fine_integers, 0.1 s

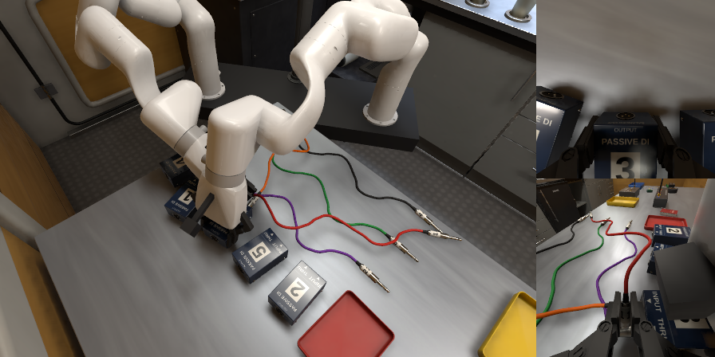R 604 -33 57, 30 83 -47, 94 -34 -1, 12. L 706 -64 34, 29 -11 -95, -35 -94 0, 65. Camera 991 103 632, -59 -12 -80, -21 98 1
60408,-3271,5743,-18691,-13032,-11111,1152,70609,-6419,3447,30030,-5358,4740,6457

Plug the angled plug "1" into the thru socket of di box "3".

60318,-3214,5729,-18758,-13003,-11216,0,70605,-6428,3446,30031,-5352,4756,4967
